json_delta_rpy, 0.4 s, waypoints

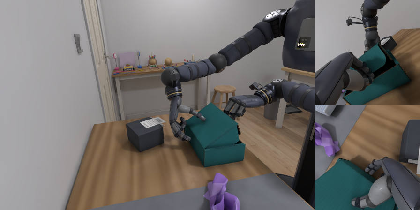R 600 2 74, -63 50 -60, 76 23 -60, 75, tips 23 -3 124, 23 86 126, 6 86 126, -10 40 66, -21 39 60. L 463 5 85, 55 -3 -84, -83 6 -55, 0, tips 16 -41 124, 23 -48 124, 6 -45 121, -9 -41 62, -21 -39 56. Base. Camera 858 549 413, -21 -91 -37, -97 25 -7

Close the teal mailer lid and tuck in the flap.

{"right": {"position": {"x": -3.5, "y": 0.0, "z": -18.5}, "rotation": {"roll": -0.7, "pitch": -1.7, "yaw": -0.6}, "grip": 0.62, "thumb": {"thumb_x": -18.5, "thumb_y": 26.9, "thumb_z": -2.0}, "index": {"index_x": 0.0, "index_y": 0.2, "index_z": 0.0}, "middle": {"middle_x": -0.1, "middle_y": -0.7, "middle_z": -0.1}, "ring": {"ring_x": 0.0, "ring_y": 0.1, "ring_z": -0.2}, "little": {"little_x": -0.3, "little_y": 0.0, "little_z": 0.0}}, "left": {"position": {"x": 1.5, "y": 5.4, "z": 23.2}, "rotation": {"roll": 0.5, "pitch": 11.1, "yaw": 0.5}, "grip": 0.01, "thumb": {"thumb_x": 0.8, "thumb_y": -11.8, "thumb_z": -4.0}, "index": {"index_x": -1.0, "index_y": 2.0, "index_z": -1.0}, "middle": {"middle_x": -0.2, "middle_y": -2.3, "middle_z": 1.0}, "ring": {"ring_x": -0.1, "ring_y": -0.1, "ring_z": -0.8}, "little": {"little_x": 0.0, "little_y": -1.0, "little_z": -1.0}}}
